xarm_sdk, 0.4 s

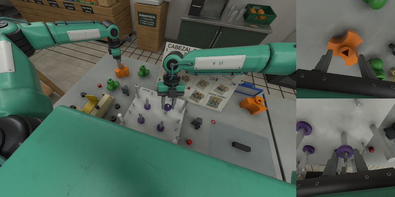R 376 8 948, -39 -13 -91, 34 -94 -1, 36. L 620 397 923, 0 0 -100, -87 -50 0, 61. Base. Camera 122 24 1387, 51 17 -84, 32 -95 0
right.set_servo_cartesian([376.4, 8.4, 947.7, -179.4, 24.3, 19.9])
right.set_gripper_position(282)
left.set_servo_cartesian([619.7, 397.4, 923.3, -179.8, 0.0, -60.1])
left.set_gripper_position(473)
base.move(0.0, 0.0, 0.0)

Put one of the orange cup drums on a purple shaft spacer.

right.set_servo_cartesian([376.7, 8.3, 886.1, -179.4, 24.1, 19.9])
right.set_gripper_position(2)
base.move(0.1, 0.0, 0.0)
